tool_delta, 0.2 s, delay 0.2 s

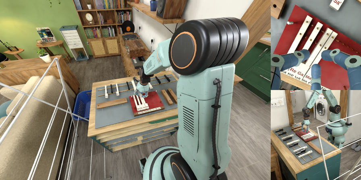R 46 576 457, -7 99 10, 96 4 27, 23, tips 0 -21 146, 16 10 146, -16 10 146. Base. Head -14 49. Camera 687, 0 75 66, 100 0 0

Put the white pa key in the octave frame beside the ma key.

R558416506498500500501t500500500i501500500m499500500 B500500500
